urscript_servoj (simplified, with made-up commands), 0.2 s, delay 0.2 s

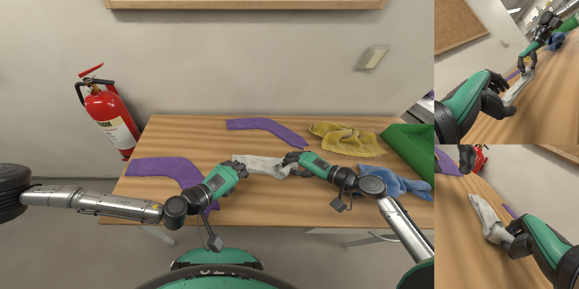R joints -22 36 16 118 84 -44 -52, 420 -273 839, 36 27 -89, 71 55 45, 9, tips 16 40 121, 21 63 124, 4 65 124, -12 63 121, -28 65 109. L joints 66 45 -108 132 -33 -45 93, 343 -69 884, 39 -46 -79, -53 59 -61, 44, tips 15 -17 125, 21 -76 125, 4 -76 125, -13 -76 121, -28 -79 109. Torso joints 265. Base. Head 0 43. Camera 126 0 1316, 66 0 -75, 0 -100 0
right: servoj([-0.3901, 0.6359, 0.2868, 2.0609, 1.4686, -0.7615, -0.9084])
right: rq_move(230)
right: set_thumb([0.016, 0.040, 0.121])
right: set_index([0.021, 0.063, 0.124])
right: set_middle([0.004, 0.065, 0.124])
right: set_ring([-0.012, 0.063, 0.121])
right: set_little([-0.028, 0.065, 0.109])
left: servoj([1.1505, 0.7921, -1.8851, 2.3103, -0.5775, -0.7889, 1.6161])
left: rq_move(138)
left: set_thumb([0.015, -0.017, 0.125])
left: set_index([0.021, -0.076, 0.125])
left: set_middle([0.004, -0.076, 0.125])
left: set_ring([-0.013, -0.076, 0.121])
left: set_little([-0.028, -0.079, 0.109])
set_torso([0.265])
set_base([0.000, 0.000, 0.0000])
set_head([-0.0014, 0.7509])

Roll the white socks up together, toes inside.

right: servoj([-0.3864, 0.4995, 0.3172, 1.9871, 1.6925, -0.7671, -1.2198])
right: rq_move(255)
right: set_thumb([0.017, 0.050, 0.118])
right: set_index([0.020, 0.054, 0.122])
right: set_middle([0.004, 0.061, 0.123])
right: set_ring([-0.012, 0.061, 0.121])
right: set_little([-0.028, 0.062, 0.109])
left: set_middle([0.004, -0.076, 0.126])
left: set_little([-0.028, -0.078, 0.109])
set_base([0.000, 0.000, -0.0001])
